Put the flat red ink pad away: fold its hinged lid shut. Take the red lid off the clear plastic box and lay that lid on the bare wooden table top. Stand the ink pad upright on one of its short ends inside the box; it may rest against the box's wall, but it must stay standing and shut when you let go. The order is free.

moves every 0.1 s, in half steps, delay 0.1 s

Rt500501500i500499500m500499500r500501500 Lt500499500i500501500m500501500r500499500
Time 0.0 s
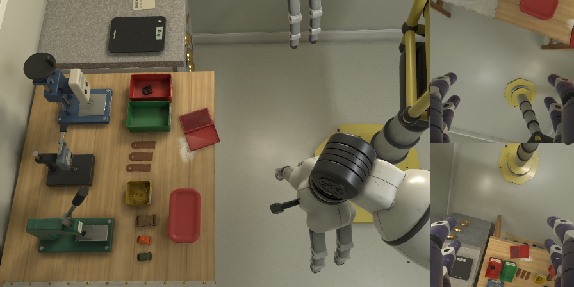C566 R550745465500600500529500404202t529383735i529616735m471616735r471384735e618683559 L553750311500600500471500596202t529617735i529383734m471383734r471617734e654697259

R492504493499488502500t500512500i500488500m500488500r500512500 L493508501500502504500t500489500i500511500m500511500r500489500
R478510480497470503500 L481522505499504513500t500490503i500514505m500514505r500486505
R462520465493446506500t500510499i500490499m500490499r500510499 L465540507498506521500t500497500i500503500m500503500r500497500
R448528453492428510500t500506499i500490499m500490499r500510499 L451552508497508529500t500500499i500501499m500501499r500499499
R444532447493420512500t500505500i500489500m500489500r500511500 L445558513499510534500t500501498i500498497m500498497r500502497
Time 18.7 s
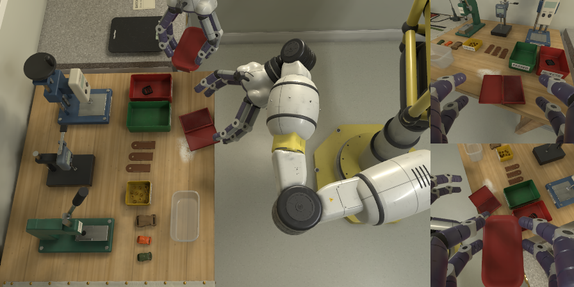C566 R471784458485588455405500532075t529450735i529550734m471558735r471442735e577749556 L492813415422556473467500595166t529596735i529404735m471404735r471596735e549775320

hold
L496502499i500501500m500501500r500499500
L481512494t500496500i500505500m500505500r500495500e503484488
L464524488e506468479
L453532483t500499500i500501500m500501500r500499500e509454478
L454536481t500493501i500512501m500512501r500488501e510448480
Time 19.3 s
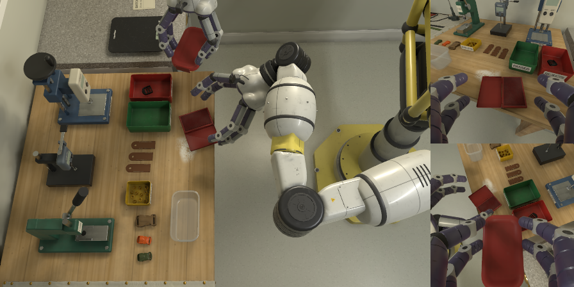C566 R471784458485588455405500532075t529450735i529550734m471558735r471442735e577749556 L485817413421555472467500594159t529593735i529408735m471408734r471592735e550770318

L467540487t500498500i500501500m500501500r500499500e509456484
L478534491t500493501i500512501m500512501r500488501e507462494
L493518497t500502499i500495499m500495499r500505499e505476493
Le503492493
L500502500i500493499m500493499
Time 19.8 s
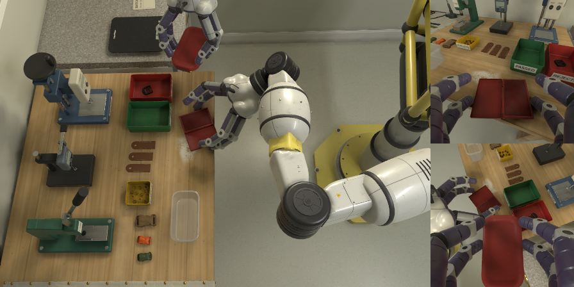C566 R471784458485588455405500532075t529450735i529550734m471558735r471442735e577749556 L480824411421555473467500594152t529590734i529412735m471412735r471588735e551762317

L500502500t500501500r500503500
hold
hold
L498502499t500487500i500512500m500512500r500488500e502486501
Le502478505
Lt500494500i500501500m500502500r500498500
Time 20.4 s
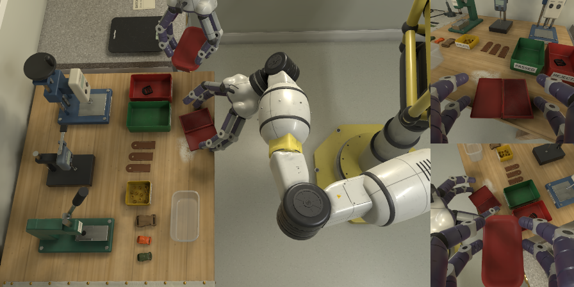C566 R471784458485588455405500532075t529450735i529550734m471558735r471442735e577749556 L480824410421556473467500595141t529583734i529416734m471415734r471586734e552760317

Lt500502501i500502501m500503501r500497501
Lt500501501i500505501m500506501r500495501
Lt500498500m500507501r500493501
Lt500496500i500506500m500508501r500492501
Lt500496499i500505499m500508500r500492500
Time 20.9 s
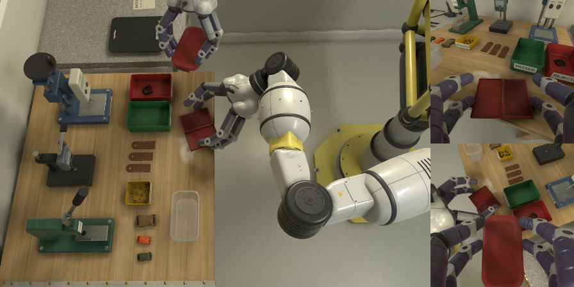C566 R471784458485588455405500532075t529450735i529550734m471558735r471442735e577749556 L480824411421556473467500595131t529580735i529423735m471419735r471583735e552759317

Lt500497500i500504500m500508500r500492500
Li500502500
hold
hold
L503502486500506500500t500502500i500495500m500503500r500496500
L509502471500512500500r500495500
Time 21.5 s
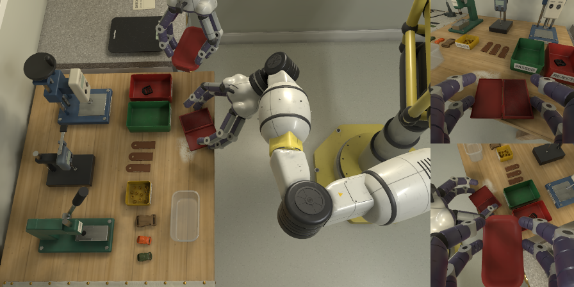C566 R471784458485588455405500532075t529450735i529550734m471558735r471442735e577749556 L480824410421556473468500595124t529576735i529427735m471420735r471582735e552759315

L514502460500514500500m500504500r500493500
L515502458500516500500r500492500
L514502460501516498500m500505500r500492500
L514502460501516498500m500506500r500491500
L514502460500516500500r500491500
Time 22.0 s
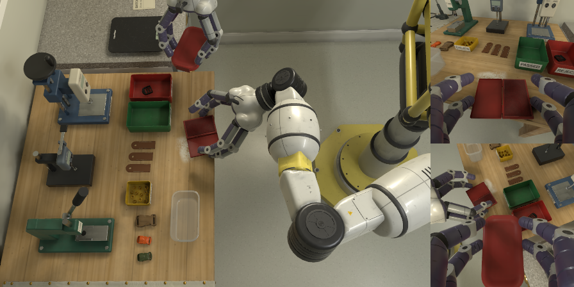C566 R471784458484588455405500532075t529450735i529550734m471558735r471442735e577749556 L484824402418556484481500598130t529578735i529423735m471419734r471581734e560760297

L514502460500516500500m500507500r500490500
L513502458500514500500m500508500
L512502460501514498500r500490500e548502429
L512502464501514498500m500509501r500489501e548500433
L511502468500512500500m500510501
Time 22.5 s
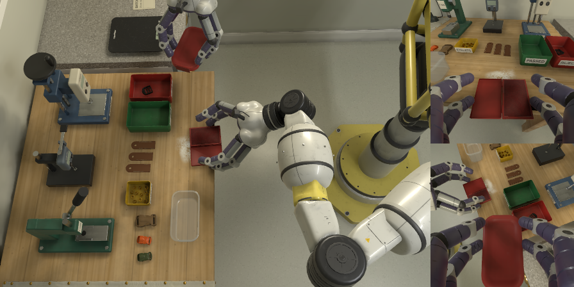C566 R471784458485588455405500532075t529450735i529550734m471558735r471442735e577749556 L487824392417556496495500600130t529578735i529423735m471419734r471581734e572761278

L506502479500508500500r500488501
Lm500511500
Lm500511500r500487500
Lm500512500
Lr500487500
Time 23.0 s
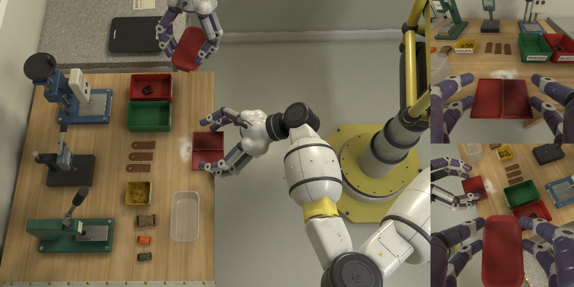C566 R471784458485588455405500532075t529450735i529550734m471558735r471442735e577749556 L488824389417556500500500600130t529578735i529423735m471419734r471580734e576761273

Lt500510500i500490500m500502501r500497501
Lt500513500i500486500m500497502r500502502
Lm500495501r500504501
Lm500495501r500505501
Lm500494500r500505500
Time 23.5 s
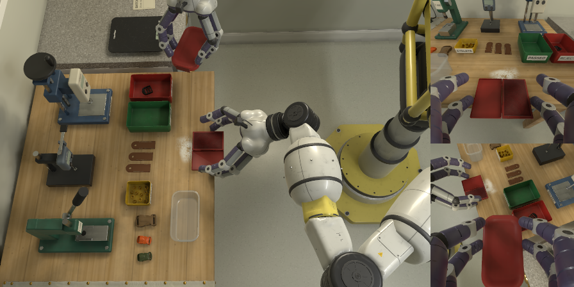C566 R471784458485588455405500532075t529450735i529550734m471558735r471442735e577749556 L489824389417556500500500600156t529591735i529410735m471416736r471583736e576761273

Lm500494500r500506500
Lm500494499r500506499
Lm500495499r500506499
L503504499m500496499r500505499
L518502499m500497499r500504499
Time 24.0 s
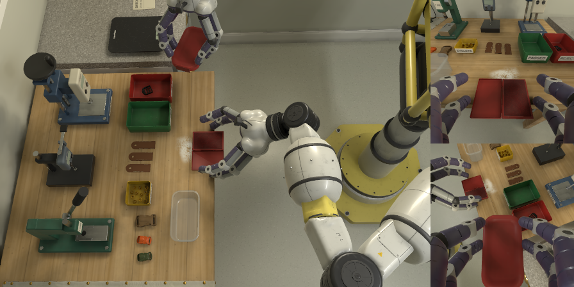C566 R471784458485588455405500532075t529450735i529550734m471558735r471442735e577749556 L489824389417556500500500600156t529591735i529409735m471409735r471591735e576761273

L531508497
L529524499m500499499
L516540502m500501500r500499500
L507548514r500498500
L503538525m500502500e475508529
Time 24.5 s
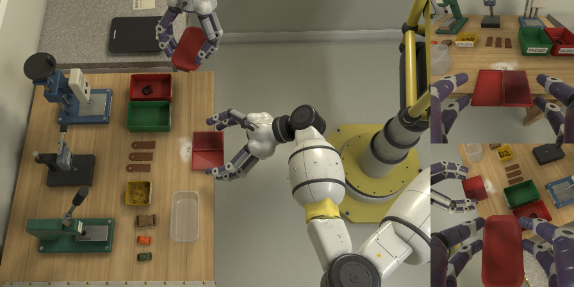C566 R471784458485588455405500532075t529450735i529550734m471558735r471442735e577749556 L494831390417556500500500600156t529591735i529409735m471408734r471592734e575765274

Re502494501 L501520535
L500504537m500501500
L500500522
hold
hold
